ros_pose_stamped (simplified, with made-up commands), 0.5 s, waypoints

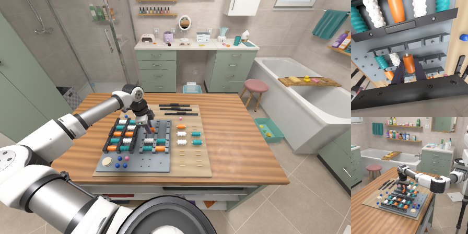R 697 51 81, -3 -16 -99, 99 -15 0, 24. Base. Camera 251 -13 589, 71 -11 -70, -16 -99 0
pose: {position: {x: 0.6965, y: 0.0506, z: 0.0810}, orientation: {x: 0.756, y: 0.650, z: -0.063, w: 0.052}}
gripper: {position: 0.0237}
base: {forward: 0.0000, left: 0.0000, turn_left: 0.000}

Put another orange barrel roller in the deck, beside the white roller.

pose: {position: {x: 0.6969, y: 0.0545, z: 0.0679}, orientation: {x: 0.761, y: 0.643, z: -0.063, w: 0.051}}
gripper: {position: 0.0000}
